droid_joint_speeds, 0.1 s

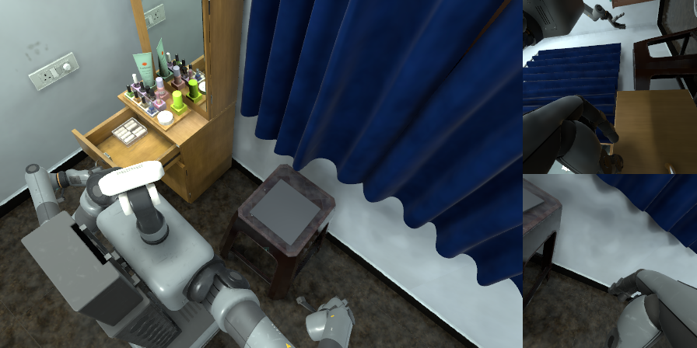R joints 38 127 -84 125 -140 12 -105, 337 -470 131, 0 0 -100, 97 -25 0, 96, tips 17 -13 122, 29 106 123, 6 107 125, -18 107 121. L joints -45 8 65 95 129 -101 -148, 119 515 113, 90 10 -42, -29 85 -44, 7, tips 17 -30 123, 25 -63 125, 6 -44 75, -13 -41 66. Torso joints 413. Base. Camera -47 -330 1365, 43 28 -86, 68 -72 11

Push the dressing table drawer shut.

[0.01, 0.00, 0.00, 0.01, -0.01, 0.01, 0.01, 0.00, 0.000, 0.000, 0.000, 0.000, 0.000, 0.000, 0.000, 0.000, 0.000, 0.000, 0.000, 0.000, 0.08, 0.01, -0.08, -0.17, -0.07, -0.12, -0.15, 0.93, 0.000, 0.000, 0.000, 0.000, 0.000, 0.000, 0.000, 0.000, 0.000, 0.000, 0.000, 0.000, 0.002, 0.000, 0.000, 0.00]
